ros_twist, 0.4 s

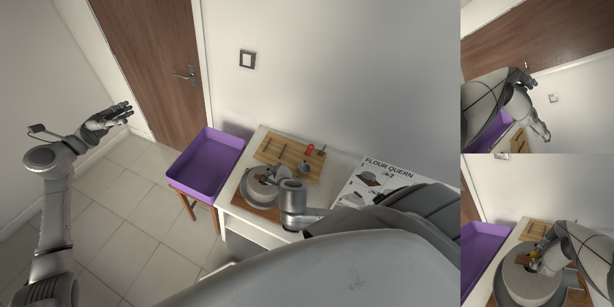R 405 -323 170, 43 22 -88, 54 -84 5, 7, tips 16 35 134, 17 67 135, 7 48 67, -11 46 60. L 675 96 445, 0 -98 17, -96 5 29, 104, tips 9 10 133, 25 -112 135, 7 -113 135, -11 -113 131. Camera 121 -31 816, 56 -25 -79, -41 -91 0

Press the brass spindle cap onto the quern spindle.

right_twist: {linear: {x: -0.002, y: -0.001, z: -0.009}, angular: {x: 0.00, y: 0.00, z: 0.00}}
right_gripper: {position: 0.000}
right_thumb: {thumb_x: 0.000, thumb_y: 0.000, thumb_z: 0.000}
right_index: {index_x: 0.000, index_y: 0.000, index_z: 0.000}
right_middle: {middle_x: 0.000, middle_y: 0.000, middle_z: 0.000}
right_ring: {ring_x: 0.000, ring_y: 0.000, ring_z: 0.000}
left_twist: {linear: {x: 0.000, y: 0.001, z: 0.000}, angular: {x: 0.00, y: 0.00, z: 0.00}}
left_gripper: {position: 0.104}
left_thumb: {thumb_x: 0.000, thumb_y: 0.000, thumb_z: 0.000}
left_index: {index_x: 0.000, index_y: 0.000, index_z: 0.000}
left_middle: {middle_x: 0.000, middle_y: 0.000, middle_z: 0.000}
left_ring: {ring_x: 0.000, ring_y: 0.000, ring_z: 0.000}
